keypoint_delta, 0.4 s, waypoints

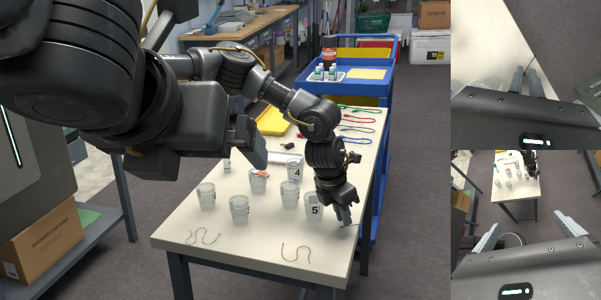R -40 181 386, 24 67 70, 96 -3 -29, 110. L 247 629 907, 27 96 11, 38 0 -92, 14. Camera 655, -3 42 91, 100 8 0

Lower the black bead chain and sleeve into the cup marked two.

R499500500 L500513500501500501501500501
